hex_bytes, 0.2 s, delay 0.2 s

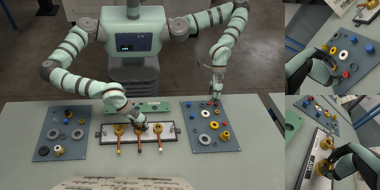R -1 714 446, 0 100 0, 93 0 -38, 27, tips 12 20 105, 20 59 105, 5 60 105. L 347 699 609, 0 100 0, -6 0 100, 32, tips 13 -17 104, 20 -62 105, 5 -62 105. Base. Camera 771, 2 75 66, 100 -2 0

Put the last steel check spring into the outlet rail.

80A7FD7EB800800800AD980080080080080080080080080080080080080080080097B800800800800800800800800800800800800
